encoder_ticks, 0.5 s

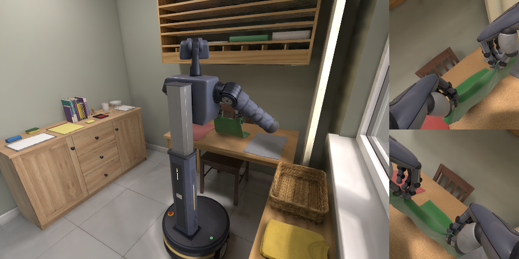R joints 37 38 -52 122 27 -72 48, 501 -79 248, 10 17 -98, 94 29 15, 1, tips 16 30 124, 22 45 124, 4 47 125, -12 47 120, -28 49 109. L joints 60 41 -83 129 20 -80 85, 467 68 252, 13 -14 -98, -99 9 -15, 0, tips 14 -49 121, 21 -55 125, 4 -62 125, -13 -62 121, -27 -58 109. Torso joints 763. Base. Camera -924 -710 788, 74 55 -39, 59 -81 -3
2466,2480,1459,3435,2353,1231,2599,1,16,30,124,22,45,124,4,47,125,-12,47,120,-28,49,109,2730,2515,1106,3515,2280,1135,3015,0,14,-49,121,21,-55,125,4,-62,125,-13,-62,121,-27,-58,109,763,0,0,2048

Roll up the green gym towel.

2368,2524,1421,3484,2284,1264,2647,0,16,48,119,20,38,120,5,42,123,-12,47,120,-28,49,109,2645,2509,1041,3545,2180,1119,3076,0,17,-56,118,21,-49,122,4,-60,124,-13,-62,121,-27,-58,109,763,0,0,2048
